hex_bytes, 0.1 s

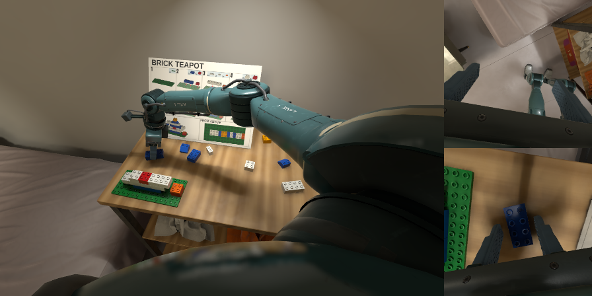R -252 513 480, -26 96 -6, -20 0 98, 48. L -548 248 20, 0 100 0, 78 0 63, 110. Base. Head -39 46. Camera 545, 0 72 69, 100 0 0

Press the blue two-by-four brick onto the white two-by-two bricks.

7F680281C800800800911800800800800800800000800800800800800
